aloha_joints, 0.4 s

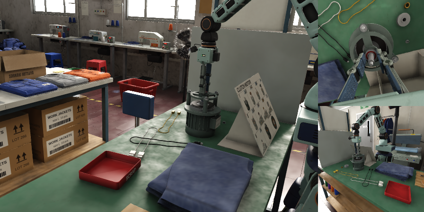R joints 11 28 -2 102 1 50 -13, 509 -109 218, 0 0 -100, -1 -100 0, 33. Torso joints 439. Base. Camera 64 1067 520, 48 -82 -31, -86 -51 5
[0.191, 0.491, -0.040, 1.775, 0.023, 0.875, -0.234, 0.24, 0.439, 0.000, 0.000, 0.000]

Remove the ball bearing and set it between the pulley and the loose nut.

[0.189, 0.448, -0.042, 1.749, 0.020, 0.944, -0.232, 0.00, 0.439, 0.000, 0.000, 0.000]
